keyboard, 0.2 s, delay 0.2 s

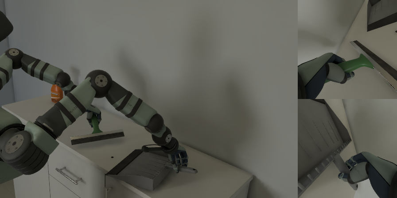R 151 656 1020, 27 95 -15, 46 1 89, 18, tips 13 23 105, 17 53 105, 3 53 106, -10 53 102. L -229 636 1327, 0 100 0, -89 0 -46, 2, tips 12 -31 103, 17 -46 104, 3 -45 104, -11 -48 101. Camera 712, 2 34 94, 100 -5 0

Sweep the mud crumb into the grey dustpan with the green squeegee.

R> a4 f2 e2 x15 L> d4 s2 q8 x2
